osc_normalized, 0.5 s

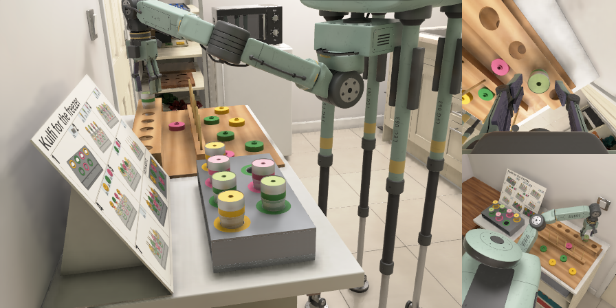R 619 -450 992, 0 0 -100, 37 -93 0, 60. Base. Camera 1209 808 1296, -54 -75 -37, -80 60 -4

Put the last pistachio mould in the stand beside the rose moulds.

[-0.003, -0.001, -0.143, 0.000, 0.000, 0.000, 0.37, 0.000, 0.000, 0.000]
